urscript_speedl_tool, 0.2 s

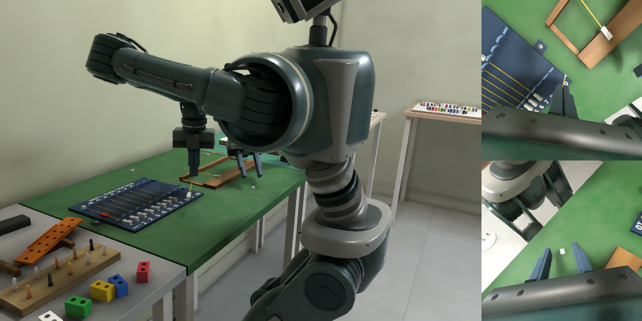R 48 401 1139, 22 70 -68, -95 -1 -32, 40. L -117 375 1065, 0 100 0, 100 0 0, 1. Base. Camera 446, 1 30 95, 100 -4 0

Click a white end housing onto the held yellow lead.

speedl(in_tool([-0.005, -0.009, 0.005, -0.01, 0.02, 0.05]), a=5) # right
rq_move(163) # right
speedl(in_tool([0.010, -0.002, 0.002, 0.00, 0.00, 0.00]), a=5) # left
rq_move(255) # left
set_base([0.000, 0.000, 0.00])
